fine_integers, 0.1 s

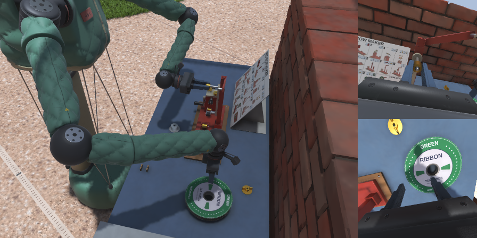R 787 -412 130, 0 0 -100, 0 -100 0, 66. L 699 -48 300, 100 -1 -1, 0 -100 0, 21. Base. Camera 800 -1126 1131, -15 70 -70, 98 22 0
78670,-41197,13015,-31398,26,-43,6574,69946,-4754,29986,22225,-10,22113,2055,0,0,0

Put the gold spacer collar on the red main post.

78611,-41211,13078,-31396,27,-38,6574,71049,-4738,30049,22218,-19,22127,0,10,2,0
